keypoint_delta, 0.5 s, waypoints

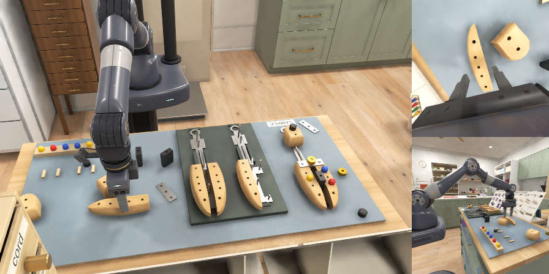R -202 704 595, 0 100 0, -16 0 99, 56. Base. Camera 766, 1 64 77, 100 -1 0

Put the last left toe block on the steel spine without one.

R500528501499499497499500497 B500500500
